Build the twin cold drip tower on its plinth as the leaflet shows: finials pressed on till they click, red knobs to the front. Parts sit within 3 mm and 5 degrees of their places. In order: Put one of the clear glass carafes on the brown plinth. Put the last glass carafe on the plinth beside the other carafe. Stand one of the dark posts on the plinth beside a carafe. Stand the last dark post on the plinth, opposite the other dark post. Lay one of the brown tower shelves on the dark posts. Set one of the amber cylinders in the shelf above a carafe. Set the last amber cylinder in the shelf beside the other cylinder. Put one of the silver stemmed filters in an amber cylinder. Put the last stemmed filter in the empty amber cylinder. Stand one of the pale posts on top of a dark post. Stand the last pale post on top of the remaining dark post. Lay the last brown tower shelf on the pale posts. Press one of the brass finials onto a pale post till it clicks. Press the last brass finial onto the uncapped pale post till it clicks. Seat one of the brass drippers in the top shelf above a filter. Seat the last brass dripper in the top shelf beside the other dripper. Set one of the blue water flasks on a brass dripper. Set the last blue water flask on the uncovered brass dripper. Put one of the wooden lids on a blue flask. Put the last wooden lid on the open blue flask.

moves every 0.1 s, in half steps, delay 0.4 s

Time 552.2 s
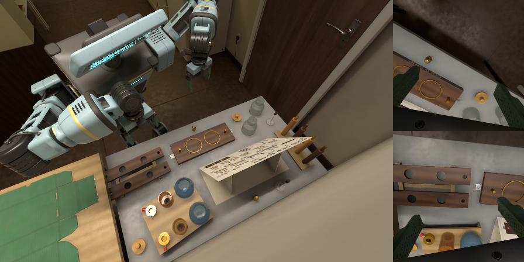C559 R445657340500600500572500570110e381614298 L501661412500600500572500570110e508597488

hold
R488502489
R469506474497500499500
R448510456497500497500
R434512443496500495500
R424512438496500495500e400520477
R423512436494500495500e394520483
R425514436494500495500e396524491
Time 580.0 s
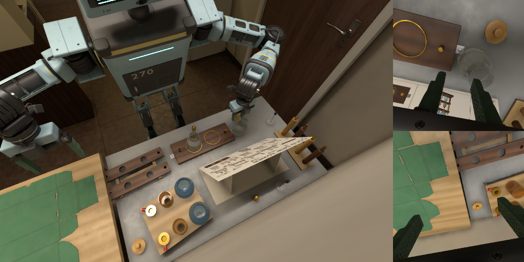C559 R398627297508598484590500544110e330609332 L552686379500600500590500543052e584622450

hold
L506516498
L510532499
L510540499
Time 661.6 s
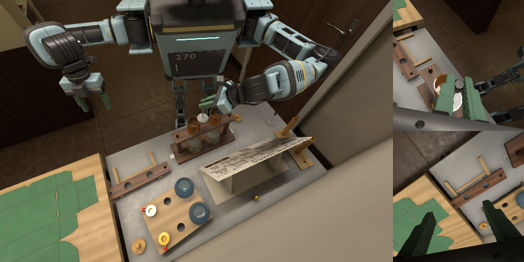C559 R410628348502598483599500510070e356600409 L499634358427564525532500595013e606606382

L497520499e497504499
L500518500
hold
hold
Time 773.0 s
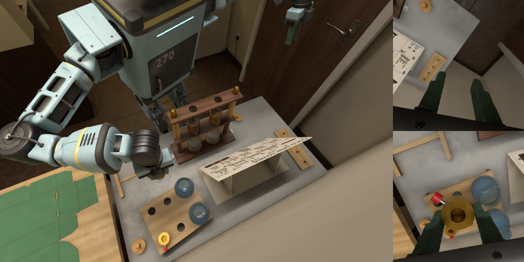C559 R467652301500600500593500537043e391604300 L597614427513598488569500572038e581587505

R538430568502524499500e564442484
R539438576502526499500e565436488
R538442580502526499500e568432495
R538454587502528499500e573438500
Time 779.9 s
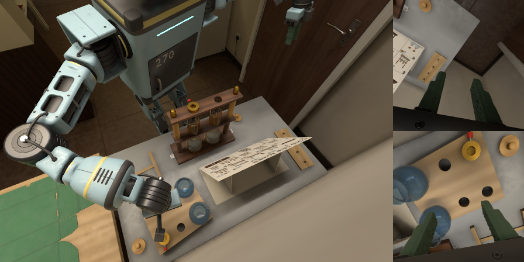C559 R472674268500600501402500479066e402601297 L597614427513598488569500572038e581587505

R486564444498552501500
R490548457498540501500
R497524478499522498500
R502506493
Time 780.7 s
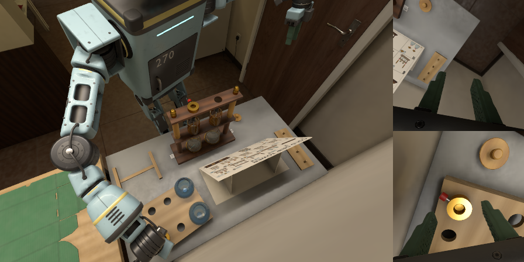C559 R466697246500600500411500545066e416613298 L597614427513598488569500572038e581587505

R505514509
R507530517498500501500
R508540518e509510501
R506538513
R504534505
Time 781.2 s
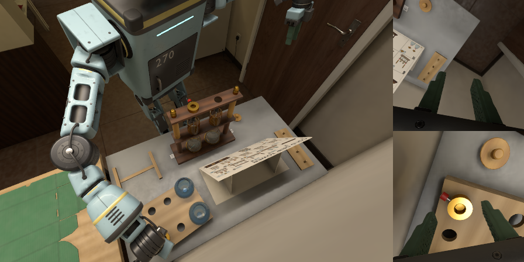C559 R467698247500600500411500545066e416613298 L597614427513598488569500572038e581587505

R501528502
R500516500
hold
hold
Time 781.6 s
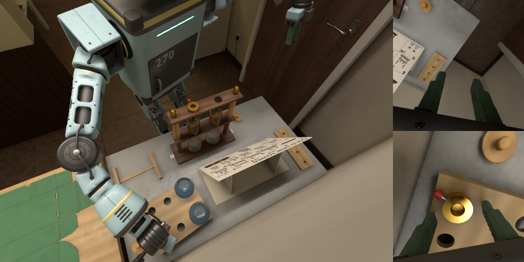C559 R468706250500600499411500545066e418616299 L597614427513598488569500572038e581587505

R500500500500500500460
R500500500500500500460
R500500500500500500460
R500500500500500500460
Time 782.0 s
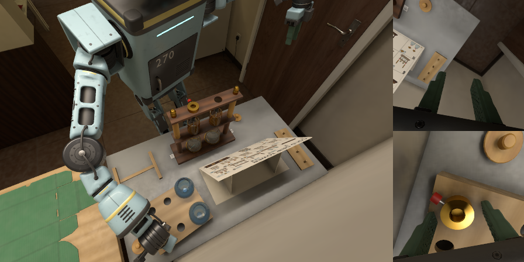C559 R468709250500600499411500545066e419618299 L597614427513598488569500572038e581587505

R500500500500500500490
R500500500500500500490
R500500500500500500490
hold
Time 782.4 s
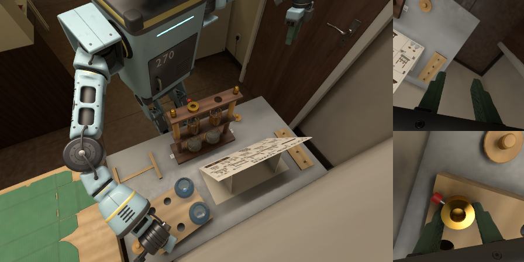C559 R468709250500600499411500545043e419618299 L597614427513598488569500572038e581587505

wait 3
R500476500
R500450500
R501436502
R505436509500496500500
R513434527500478500500
R521432548501456502500
R529428564501442502500
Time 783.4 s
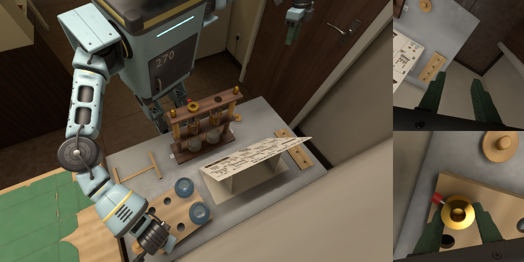C559 R468702250500600499411500545043e415613298 L597614427513598488569500572038e581587505

R533426571502436499500
R535426577502434499500
R535426577500432500500
R535426577500432500500
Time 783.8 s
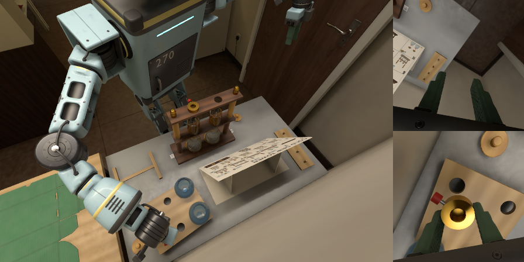C559 R471688257499600499403500524043e408606297 L597614427513598488569500572038e581587505

R537426576503434501500
R538426578503434501500e513470496
R537426576502434499500
R535426577500432500500
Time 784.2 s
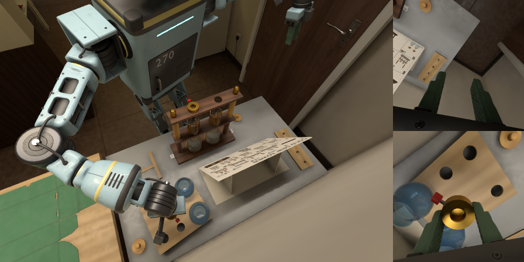C559 R478672273500600498403500476043e405600296 L597614427513598488569500572038e581587505

R535428577500434500500
R536424579500432500500
R535426577503434501500
R535426577503434501500
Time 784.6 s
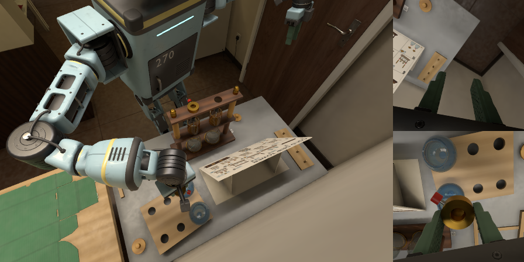C559 R485656290501600499426500432043e408594295 L597614427513598488569500572038e581587505

R537426576500434500500e552464500
R535426577500434500500e555460501
R535426577500434500500e561462506
R536434579502434499500e564468509
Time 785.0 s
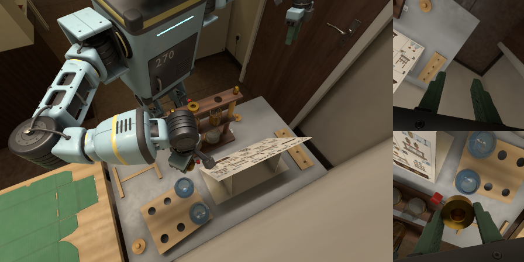C559 R493640307501600499468500405043e417589295 L597614427513598488569500572038e581587505

R536440581502432499500
R537456585500432500500
R540468586500432500500
R541486590500432500500
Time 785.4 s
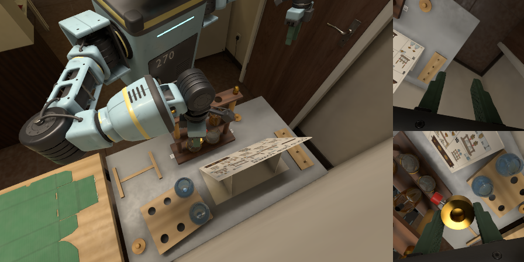C559 R500624323501600499518499402043e430580296 L597614427513598488569500572038e581587505

R541502590502434499500
R542520594502432499500
R541530590500436500500
R535530577500446500500
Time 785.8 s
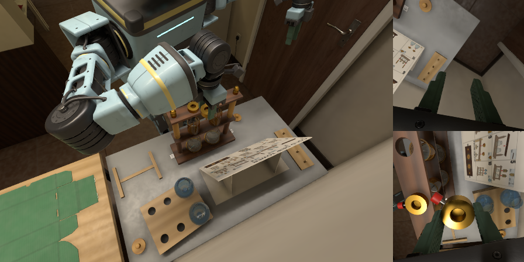C559 R508616342501600500564500423043e446577300 L597614427513598488569500572038e581587505

R525522559501460497500e545506530
R512512532501478497500
hold
R500502500
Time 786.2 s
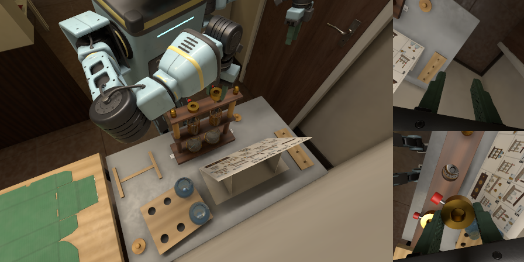C559 R517620361500600501593500462043e463580308 L597614427513598488569500572038e581587505

hold
R500500500
R500510500501500502500
R501524497499500503500
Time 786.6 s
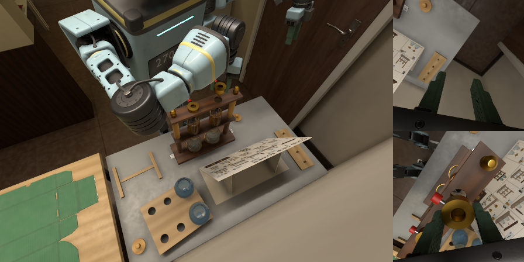C559 R519623367501600501597499476043e466580310 L597614427513598488569500572038e581587505

R501536497
R500542500
R500538500
R500532500
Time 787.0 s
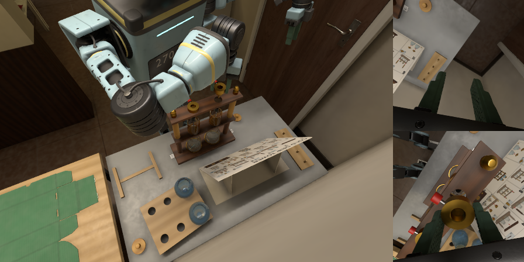C559 R519624367500600501597500476043e466581310 L597614427513598488569500572038e581587505

R500526500
R500518500
R500510500
hold
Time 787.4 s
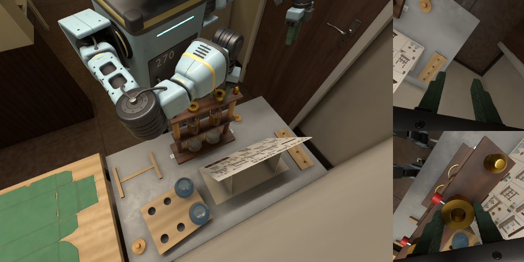C559 R519633367500600501597500475043e466586310 L597614427513598488569500572038e581587505

hold
R500502500500500500515
R500500500
hold
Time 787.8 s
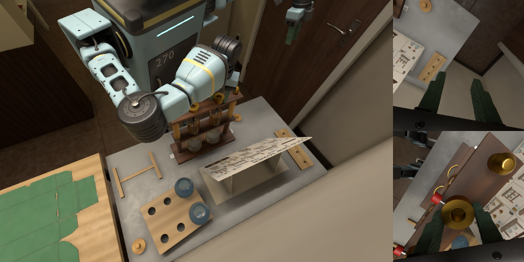C559 R519636367500600501597500475043e466587310 L597614427513598488569500572038e581587505

hold
hold
hold
hold
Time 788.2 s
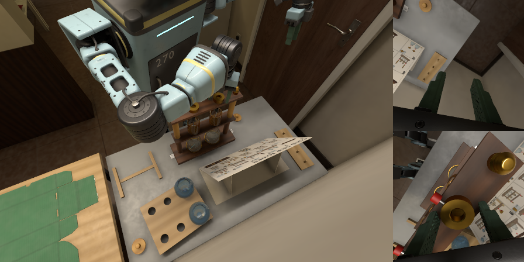C559 R519636367500600501597500475058e466587310 L597614427513598488569500572038e581587505

R497474497
R493448485500498500500
R481444460500492500500
R467456431500484500516
R458478415500478500500
R456502407500476500500
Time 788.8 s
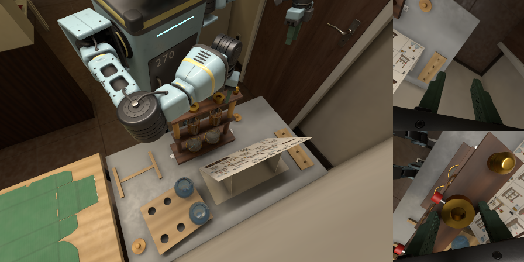C559 R519632366500600501597500476058e465584309 L597614427513598488569500572038e581587505

R458532415501476502500
R462556420499478503500
R464570427498478501500
R465572429498478501500e431532482
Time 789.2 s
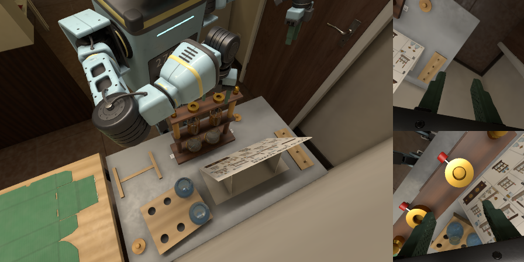C559 R512625352500600501599500488074e450584301 L597614427513598488569500572038e581587505

R465572429500480500500
R467570431500480500500
R467572429498480501500
R465572429498478501500
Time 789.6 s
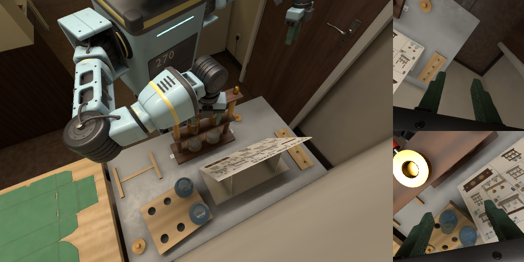C559 R504637335500600501600500506074e435592296 L597614427513598488569500572038e581587505

R465572429500478500500
R465572429500480500500
R466572431500480500500
R468570433497480499500
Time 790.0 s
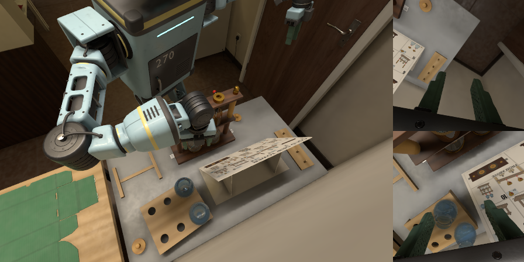C559 R497653319499600501598501521074e422599295 L597614427513598488569500572038e581587505

R474558443497482499500
R480542458500486500500
R488522476
R496508493
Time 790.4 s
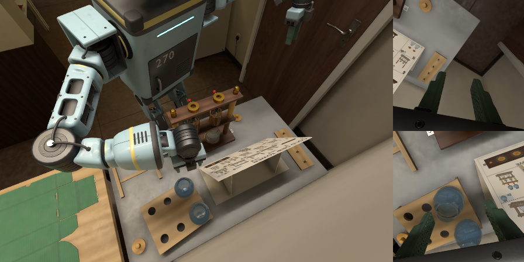C559 R490668304499600501593500536074e412604296 L597614427513598488569500572038e581587505

hold
R500500500
R500504500
R502524499
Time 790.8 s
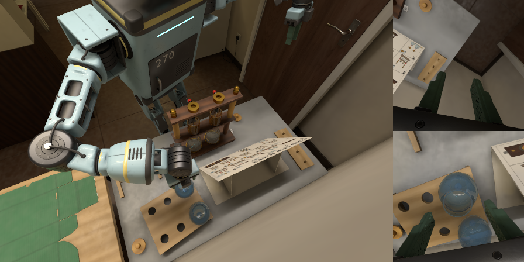C559 R486676296499600501590500543074e410605296 L597614427513598488569500572038e581587505

R502548499497498499500e507512502
R500554500
R499542498
R500524500
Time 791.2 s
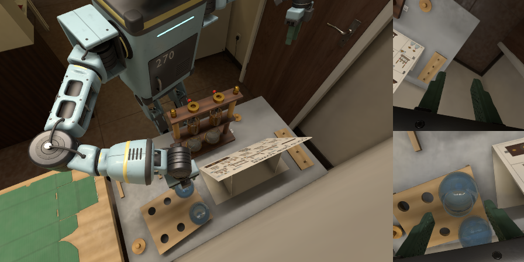C559 R486678296500600500590500543074e410606296 L597614427513598488569500572038e581587505

R500508500
hold
R500500500500500500460
R500498500500500500460
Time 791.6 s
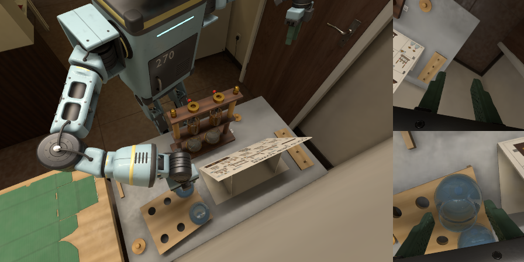C559 R486687296500600499590500544074e412609297 L597614427513598488569500572038e581587505

R500498500500500500460
R500500500500500500460
R502500499500500500490
R502500499500500500490
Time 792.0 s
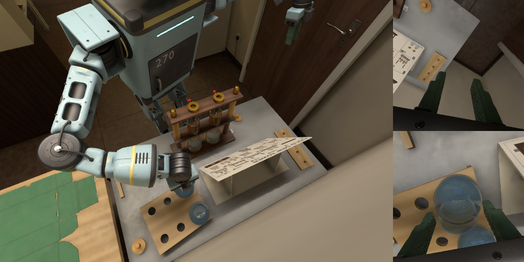C559 R486687296500600499590500544056e412609297 L597614427513598488569500572038e581587505

R500500500500500500490
R500500500
hold
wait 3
R501476502
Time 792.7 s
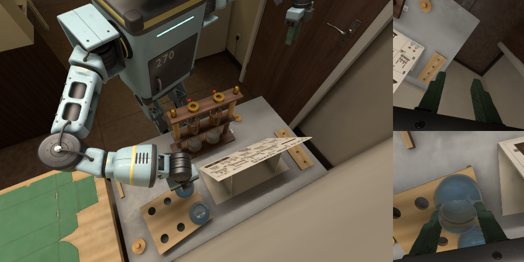C559 R486687296500600499590500544049e412609297 L597614427513598488569500572038e581587505

R501452504500502500500
R506430511500504500500
R509420522502508499500
R514408531500510500500
R516400537500512500500
R517400539500512500500
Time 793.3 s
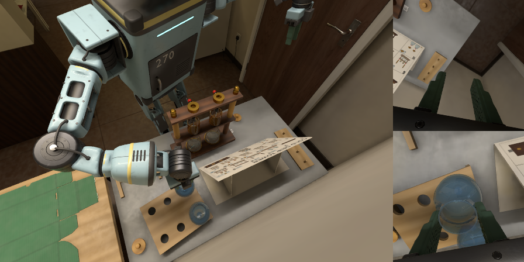C559 R486678297500600499590500543049e411606296 L597614427513598488569500572038e581587505

R517400539500512500500e519458494
R515400539500512500500e522456495
R517398539502512499500e527458498
R517398539502512499500e529458499
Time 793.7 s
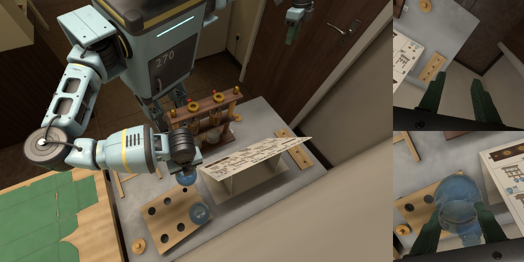C559 R490657305500600499594500535049e412599295 L597614427513598488569500572038e581587505

R517400539500512500500
R517402541500512500500
R518402545500512500500
R523410553502512499500e545438511
